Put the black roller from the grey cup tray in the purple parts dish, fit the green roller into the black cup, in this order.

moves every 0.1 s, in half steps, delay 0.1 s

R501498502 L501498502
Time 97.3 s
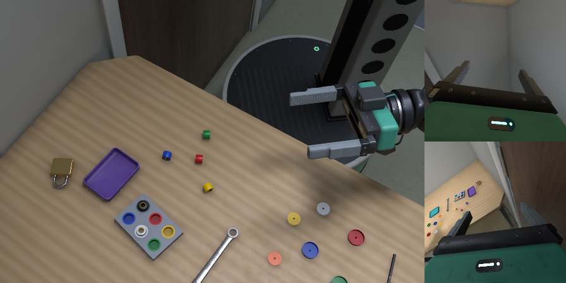C561 R493682476441551437438522575110e559670595 L541671350401508487510469405110e646658434

L490506499493500496500
L474518497484500490500
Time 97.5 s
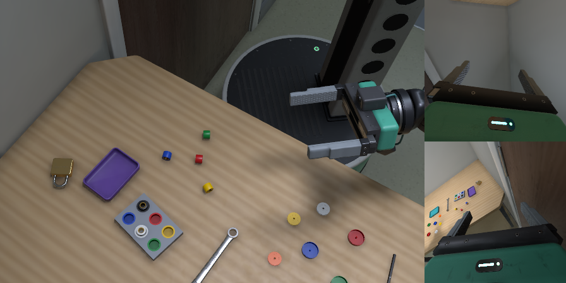C561 R493682476441551437438522575110e559670595 L541671350401508487510469405110e646658434

R500500500 L456530494474502483500
L444540493461502475500
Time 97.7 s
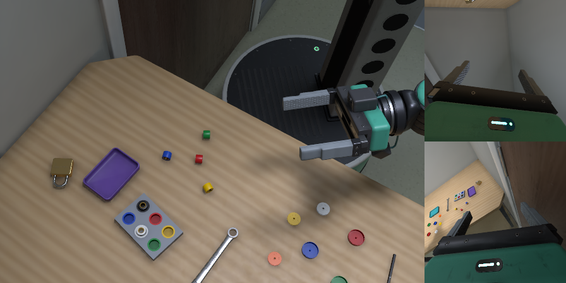C561 R493681476441551437438522575110e559670595 L537673350401511487508462408110e645659433

L438544492452504469500
L442542493449506466500
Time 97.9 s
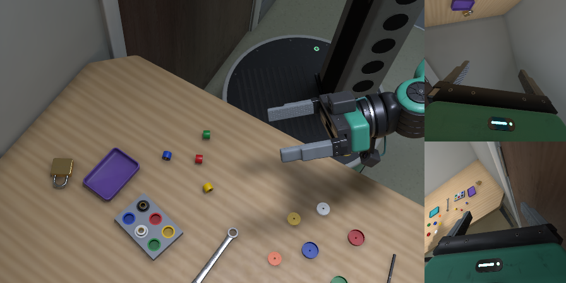C561 R493682476441551437438522575110e559670595 L530678349403518486503447415110e643660430

L446540492448510463500
L450536493448512461500
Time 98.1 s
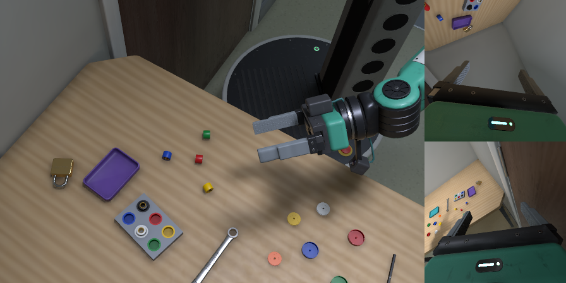C561 R492682476441551437438522575110e559670595 L524683348405527484493432427110e642661425

L452534493448514461500
L453534496450516462500
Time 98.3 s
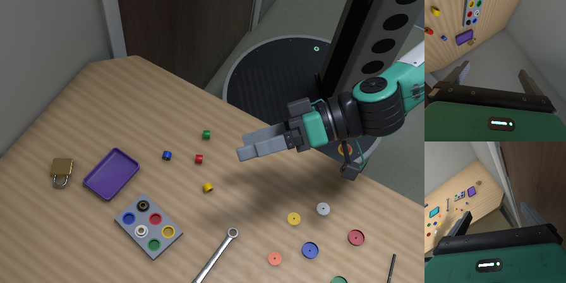C561 R493682476441551437438522575110e559670595 L519687348408536483480421442110e641661418

L456536494452518462500
R501498502 L458534495452520462489
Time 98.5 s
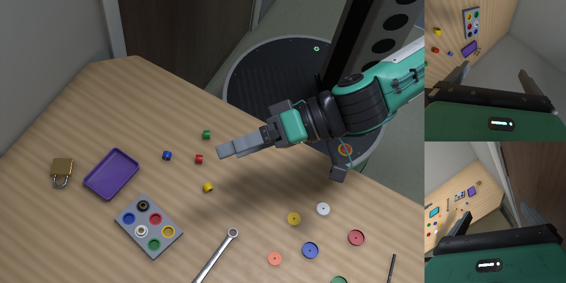C561 R493682476441551437438522575110e559670595 L514691347412544481466415459110e638661413

L458534495455522461500
L458534495456524461478
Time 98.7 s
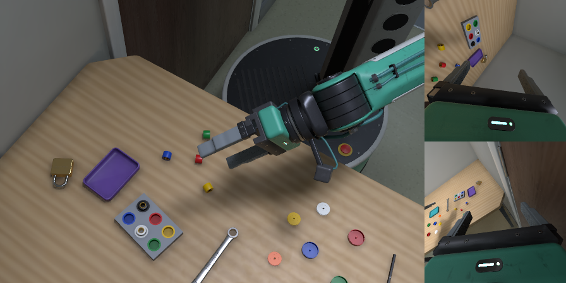C561 R492682476441551437438522575110e559670595 L509695347417552479453415478100e634662409

L458532495457526460500
L457534497457528460489
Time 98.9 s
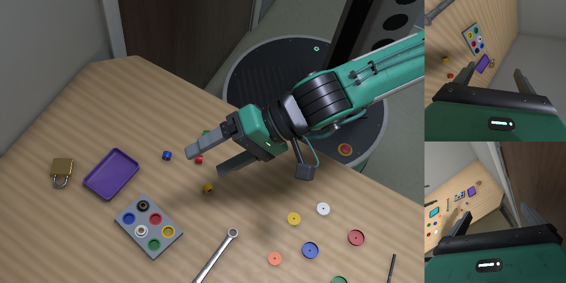C561 R492682476441551437438522575110e559670595 L504699346422559478440420496087e630664405

L457534497461530461500
L457536497463532459489
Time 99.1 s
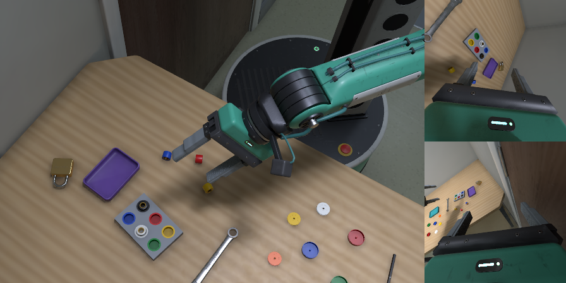C561 R492682476441551437438522575110e559670595 L500703345429566475430430515076e624664400

L458538495463534459500
L455540496465534460488
